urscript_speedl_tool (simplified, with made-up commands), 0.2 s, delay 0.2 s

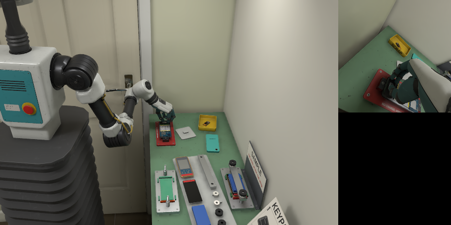R -15 938 1370, 0 100 1, 100 0 5, 12, tips 16 38 121, 23 66 124, 6 63 123, -10 40 62, -21 39 56. Base. Camera 986, 0 55 84, 100 -1 0

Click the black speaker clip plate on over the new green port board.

speedl(in_tool([-0.003, -0.006, -0.013, 0.00, 0.00, 0.00]), a=5)
rq_move(77)
set_thumb([-0.002, -0.060, 0.001])
set_index([0.000, 0.047, -0.002])
set_middle([0.000, 0.046, 0.001])
set_ring([0.000, -0.003, 0.007])
set_little([0.000, -0.004, 0.007])
set_base([0.000, 0.000, 0.00])
